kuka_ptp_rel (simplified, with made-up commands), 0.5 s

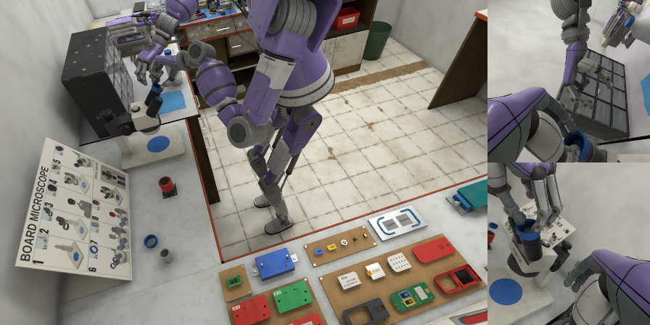R joints 60 79 -73 120 41 -16 31, 436 -221 972, 28 19 -94, 77 54 34, 53, tips 15 13 125, 24 80 126, 6 81 125, -10 40 66. L joints 41 14 -63 128 -12 -73 9, 400 -94 1026, 64 1 -77, -47 80 -38, 18, tips 15 -31 123, 23 -64 124, 6 -65 124, -10 -40 66. Torso joints 508. Base. Camera 317 830 1584, -13 -63 -77, -95 29 -8

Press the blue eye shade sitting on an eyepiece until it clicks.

R: PTP_REL {A1 0.22, A2 -0.13, A3 -0.14, A4 -0.20, A5 0.39, A6 -0.01, A7 -0.34}
R: GRIP(53.1)
L: PTP_REL {A1 0.01, A2 0.26, A3 0.18, A4 -0.80, A5 0.20, A6 1.00, A7 0.13}
L: GRIP(47.0)
L: SET_thumb({thumb_x 1.0, thumb_y 6.4, thumb_z 0.9})
L: SET_index({index_x -0.3, index_y -5.7, index_z 0.6})
L: SET_middle({middle_x 0.7, middle_y -2.6, middle_z 1.5})
